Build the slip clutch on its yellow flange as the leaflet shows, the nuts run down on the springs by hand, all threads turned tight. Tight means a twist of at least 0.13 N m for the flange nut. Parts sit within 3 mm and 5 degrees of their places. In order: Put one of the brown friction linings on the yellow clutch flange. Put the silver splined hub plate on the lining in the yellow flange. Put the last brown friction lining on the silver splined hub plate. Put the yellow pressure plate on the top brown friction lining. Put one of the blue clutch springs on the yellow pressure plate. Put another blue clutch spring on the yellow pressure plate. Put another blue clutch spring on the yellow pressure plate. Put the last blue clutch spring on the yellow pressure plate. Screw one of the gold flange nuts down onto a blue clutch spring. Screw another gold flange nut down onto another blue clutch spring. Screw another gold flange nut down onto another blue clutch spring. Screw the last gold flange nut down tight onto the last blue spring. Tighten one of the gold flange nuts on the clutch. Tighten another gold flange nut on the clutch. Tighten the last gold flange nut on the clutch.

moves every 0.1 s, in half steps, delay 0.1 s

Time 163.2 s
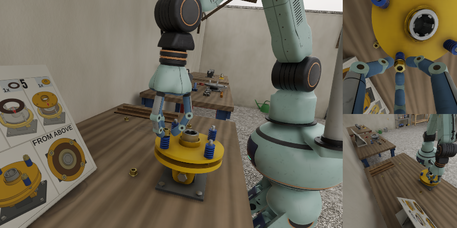C517 R501544362500600500569500428025t500479646i518510647m482510647e558431406

R500500500500392500500
R500500500500434500500
hold
R500500500500496500500
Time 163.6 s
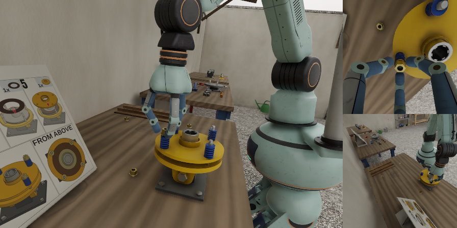C517 R501544362500600500598500482025t500479646i518510647m482510647e558431406

hold
hold
Rt500505500i495497500m504497500
hold
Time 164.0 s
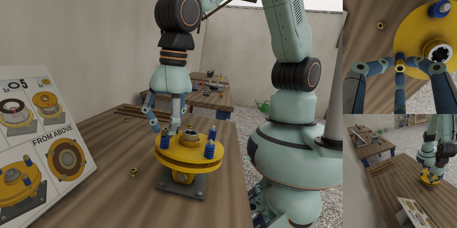C517 R501544362500600500598500483024t500480646i517510647m483510647e558431406

Rt500505500i495497499m505497500
Rt500501500m502499499
Rt500503498i493496496m506497497
Rt500505497i492495495m507496496
R500500500500508500500t500506497i491495495m508496496
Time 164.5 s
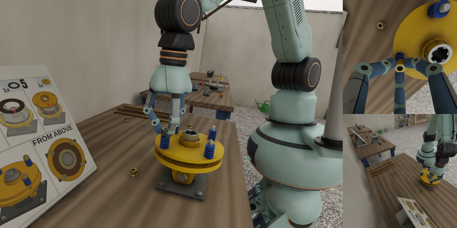C517 R501544362500600500598500482014t500485646i513507646m487507646e558431406

R500500500500550500500m508496496
R500500500500592500500i491495496
R500500500500610500500i490495495
R500500500500614500500t500507497i489495494m509494495
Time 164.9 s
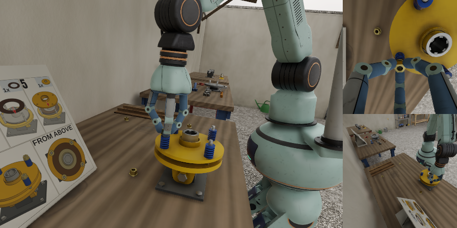C517 R501544362500600500580500439013t500485646i513507646m488507646e558431406

R500500500502614500500t500508496i487494493m510493494
R500500500502616500500m511493494
R500500500500614502500
R500500500500614502500
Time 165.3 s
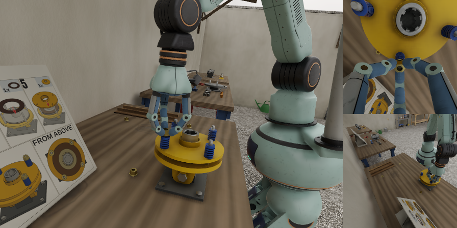C517 R501544362500600500505500400012t500485645i512506646m488506645e558431406

R500500500500616500500
R500500500500616500500
R500500500500614500500
R500500500500616500500
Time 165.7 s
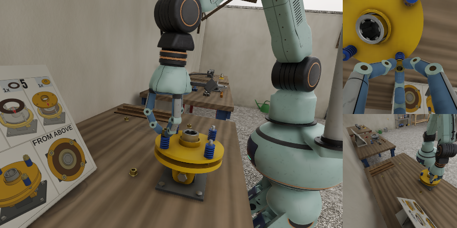C517 R501544362500600500426500433012t500485645i512506645m488506645e558431406

R500500500500616500500
R500500500502614500500
R500500500502614500500
R500500498500616502500
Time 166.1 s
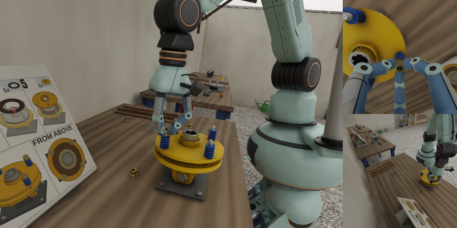C517 R501544362500600500401500514012t500485645i512506645m488506646e558431406

R500500498500616502500
R500500498500616500500
R500500498500616500500
R500500498500614502500
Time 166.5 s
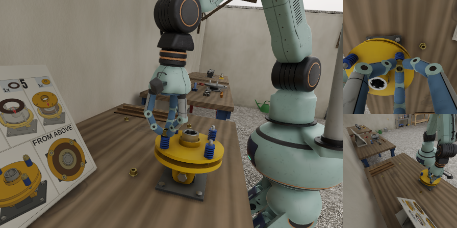C517 R501544362500600500447500585012t500485645i511507645m488506646e558431406

R500500498500614502500
R500500498500614500500
R500500498500616500500
R500500498500608500500
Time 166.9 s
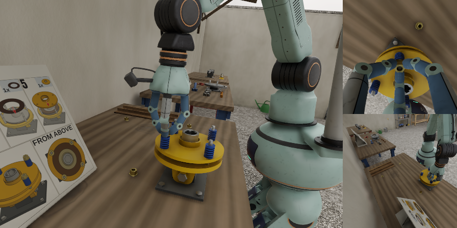C517 R501544362500600500541500591012t500486645i512507645m488507646e558431406

R500500498500568500500t500508496i489494494m511493493
R500500498500524500500
hold
hold
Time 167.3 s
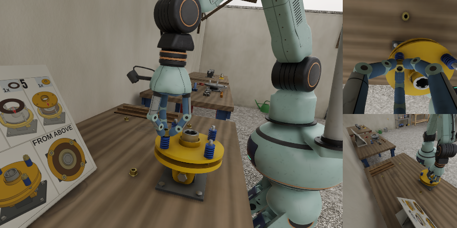C517 R501544362500600500567500575012t500486645i512507646m488506645e558431406

Rt500506497i491495496m508494495
Rt500502499i497498499m503498499
Rt500499500i501501500m499501500
Rt500497500i503501500m497502500
Rt500497500
Ri501501500
R500500500500492500500
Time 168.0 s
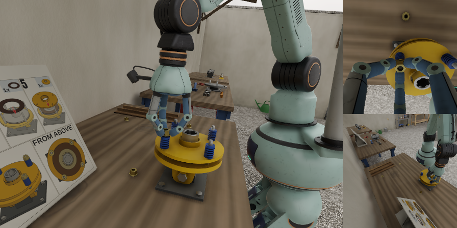C517 R501544362500600500566500575018t500482645i515508646m485508646e558431406

R500500500500452500500
R500500500500408500500i501500500m499500500
R500500500500390500500i502501500m499501500
R500500500500386500500
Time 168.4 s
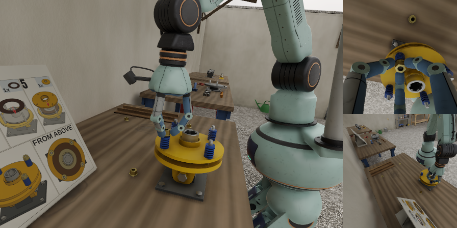C517 R501544362500600500525500597020t500482645i515509646m484509646e558431406

R500500500500386500500i501500500
R500500502500386498500t500499500i501500500m499500500
R498500502500386498500t500498501m499500501
R498500500498386500500m499501501
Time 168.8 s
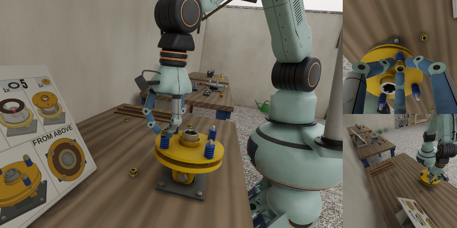C517 R501544362500600500443500582022t500481646i517510646m484509646e558431406

R500500500498384500500
R500500500500386498500i501501500
R500500500500386498500m499500500
R500500500500386500500
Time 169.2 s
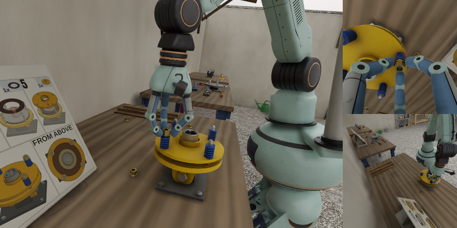C517 R501544362500600500400500508024t500480646i517510646m483510647e558431406

R500500500500386500500
R500500500500386500500
R500500500500386498500
R500500500500386498500
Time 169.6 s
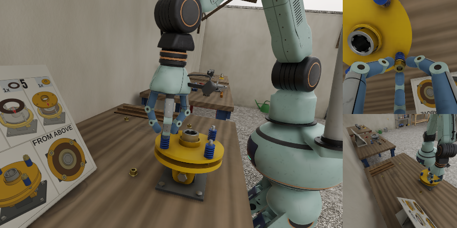C517 R501544362500600500430500429025t500480646i518510646m482510647e558431406

R500500500500386500500
R500500500500386500500
R500500500500386498500
R500500500500386498500
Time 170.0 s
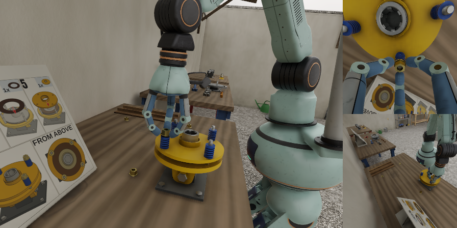C517 R501544362500600500510500400025t500480646i518510646m482510647e558431406

R500500500498386500500
R500500500498386500500
R500500500500384500500
R500500500500394500500
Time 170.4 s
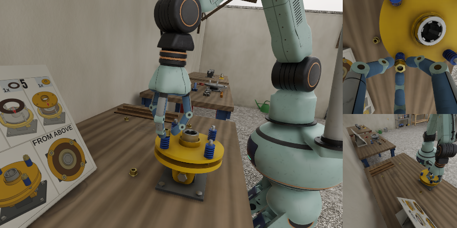C517 R501544362500600500582500443025t500480646i518510646m482510647e558431406

R500500500500434500500
R500500500500478500500
hold
hold
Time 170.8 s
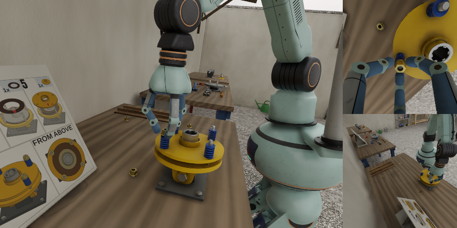C517 R501544362500600500598500480025t500480646i518510646m482510647e558431406

Rt500505500i497498500m505498500
hold
Rt500505500i497498500m505498500
Rt500503500i496498500m503498500
hold
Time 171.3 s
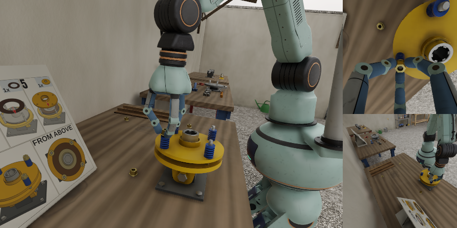C517 R501544362500600500598500480015t500485647i514508646m487508647e558431406

Rt500502499i498499499m504497498
Rt500506497i494496496m508495495
Rt500508496i492495495m510494494
R500500500500508500500
R500500500500548500500
R500500500500590500500
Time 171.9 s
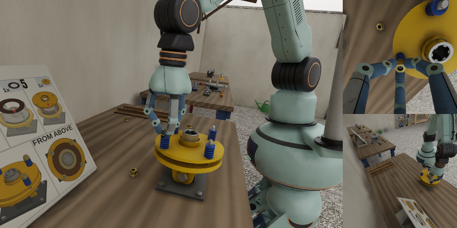C517 R501544362500600500594500465013t500486646i514507646m488508646e558431406

R500500500500612500500i491496496m509494495
R500500500500616500500t500508496i490496495m510493494
R502500500502614500500t500509495i488495494m511492493
R502500500502614500500t500510495
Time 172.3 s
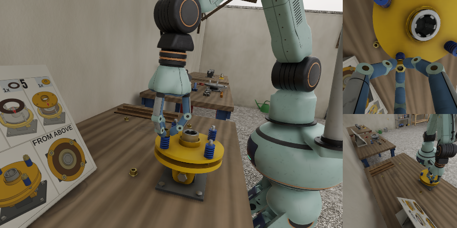C517 R501544362500600500535500406012t500486646i513507645m488507646e558431406

R500500500500614502500
R500500500500614502500
R500500498500616500500
R500500498500614500500
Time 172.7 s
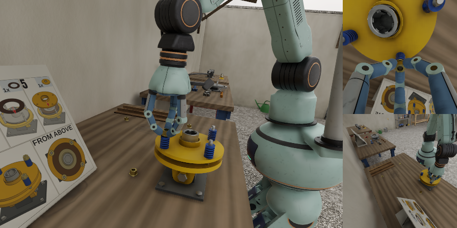C517 R501545362500600500451500413012t500486646i513507645m488507646e558431406

R500500498500614500500
R500500498500616500500
R500500498500616500500
R500500498500614502500
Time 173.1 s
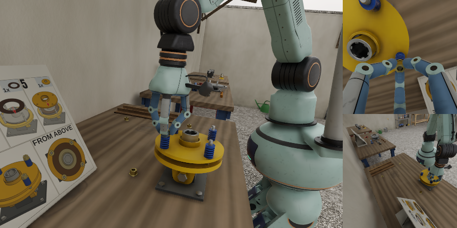C517 R501545362500600500400500492012t500486646i513507645m488507646e558431406

R500500498500616502500
R500500498500616500500
R498500498500614500500
R498500498500614500500
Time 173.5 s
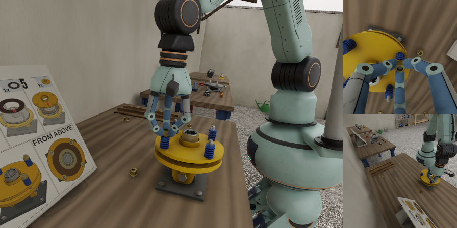C517 R501545362500600500423500563012t500486646i513507645m488507646e558431406

R498500498500616502500
R498500498500614502500
R498500500500614500500
R498500500500614500500
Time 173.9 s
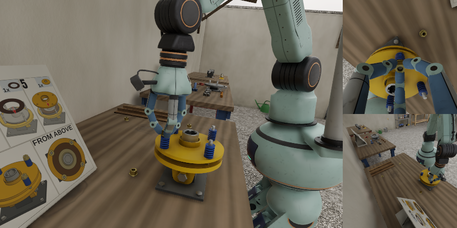C517 R501545362500600500499500600012t500487646i512507645m488507646e558431406

R498500500502614500500
R500500500502608502500
R500500500500568502500
R500500500500524500500
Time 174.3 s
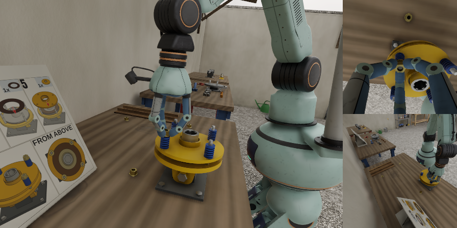C517 R501545362500600500565500576012t500487646i513507645m488507646e558431406

Rt500508496i492495496m510494495
Rt500507497i494496497m508495496
Rt500505498i495497498m506496498
Rt500502499i498499499m502499499
Rt500499500i500501500m499500500
Rt500497500i502502500m497501500
Rt500496500i503502500m497502500
hold
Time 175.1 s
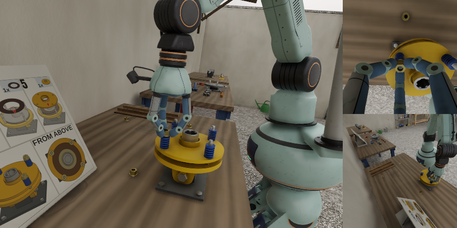C517 R501545362500600500566500575017t500484646i515509646m486508646e558432406

Ri501500500m498501500
Rt500498500i501500500m498501500
R500500500500492500500
R500500500500452500500
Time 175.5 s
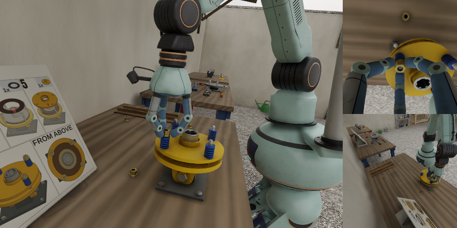C517 R501545362500600500564500577022t500481646i517509646m483510646e558432406

R500500500500408500500t500499500
R500500500498390500500i501501500
R500498500498386498500
R498498500500386498500
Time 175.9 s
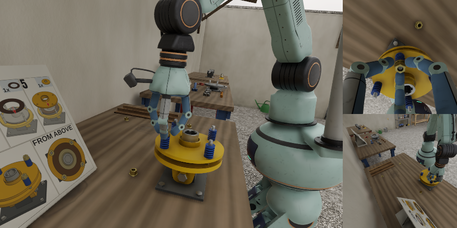C517 R501544362500600500493500600024t500480646i517510646m483510646e558431406

R498500500500386500500
R500502500500384500500
R502500500500386500500
R500500500500384498500
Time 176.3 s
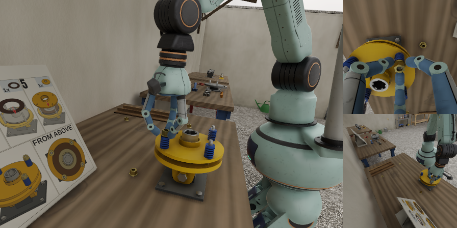C517 R501545362500600500419500559024t500480646i518510646m483510646e558431406

R500500500500384498500
R500500500498386498500
R500500500498386500500
R500500500500386500500
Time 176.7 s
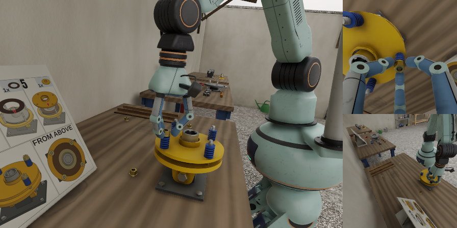C517 R501545362500600500403500476024t500480646i518510646m483510646e558431406

R500500500500384500500
R500500500500384498500
R500500500500384498500
R500500500500386500500
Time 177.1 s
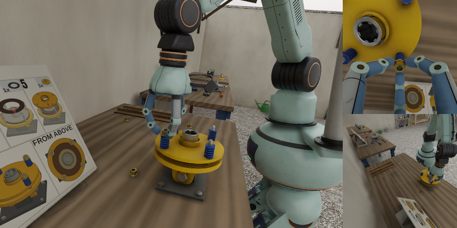C517 R501545362500600500457500410024t500480646i518510646m483510646e558431406

R500500500500386500500
R500500500500384500500
R500500500500386500500
R500500500500386498500
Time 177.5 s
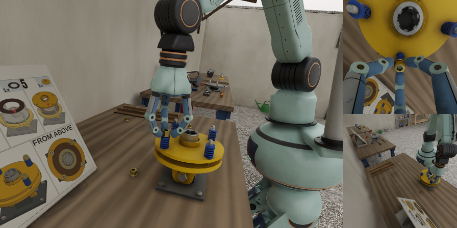C517 R501545362500600500541500409024t500480646i518510646m483510646e558431406

R500500500500386498500
R500500500498386500500
R500500500498392500500
R500500500500434500500
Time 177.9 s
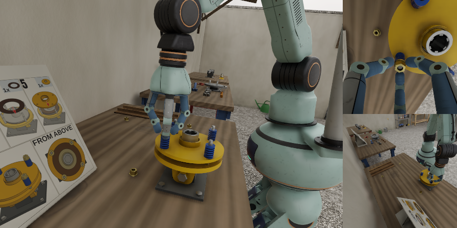C517 R501545362500600500596500471024t500480646i518510646m483510646e558431406

hold
hold
hold
Rt500504500i497498500m504498500
hold
